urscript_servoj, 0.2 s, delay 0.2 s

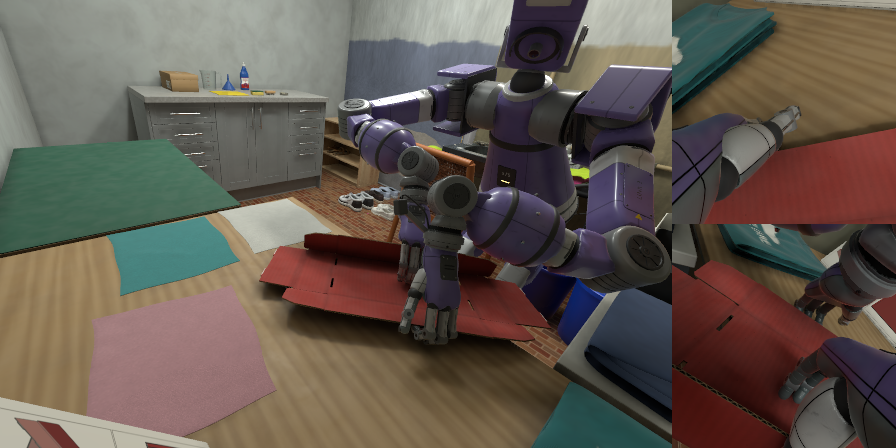R joints 108 28 -97 113 48 -57 49, 453 55 25, -2 -2 -100, 67 74 -2, 68, tips 15 2 126, 21 83 126, 4 88 124, -13 88 121. L joints 77 30 -52 100 28 -107 116, 561 149 15, 10 -31 -95, -39 -89 24, 0, tips 65 -96 80, 23 -81 105, 5 -84 111, -13 -79 106. Torso joints 373. Base. Camera 934 393 406, -54 -70 -46, -81 57 8
servoj([1.8763, 0.4840, -1.6956, 1.9796, 0.8352, -0.9880, 0.8537]) # right
rq_move(74) # right
set_thumb([0.015, 0.002, 0.126]) # right
set_index([0.021, 0.083, 0.126]) # right
set_middle([0.004, 0.088, 0.124]) # right
set_ring([-0.013, 0.088, 0.121]) # right
servoj([1.3517, 0.5180, -0.9016, 1.7373, 0.4920, -1.8609, 2.0207]) # left
rq_move(255) # left
set_thumb([0.065, -0.096, 0.080]) # left
set_index([0.023, -0.081, 0.105]) # left
set_middle([0.005, -0.084, 0.111]) # left
set_ring([-0.013, -0.079, 0.106]) # left
set_torso([0.373])
set_base([0.000, 0.000, 0.0000])

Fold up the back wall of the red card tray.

servoj([1.8685, 0.4670, -1.7062, 1.9509, 0.8447, -0.9940, 0.8434]) # right
rq_move(52) # right
set_thumb([0.015, -0.003, 0.126]) # right
set_index([0.021, 0.089, 0.126]) # right
set_middle([0.004, 0.090, 0.125]) # right
set_ring([-0.013, 0.087, 0.121]) # right
servoj([1.3521, 0.5314, -0.9106, 1.7600, 0.4947, -1.8508, 1.9815]) # left
set_thumb([0.065, -0.095, 0.080]) # left
set_middle([0.005, -0.084, 0.112]) # left
set_ring([-0.013, -0.077, 0.106]) # left
set_base([0.000, 0.000, 0.0005])
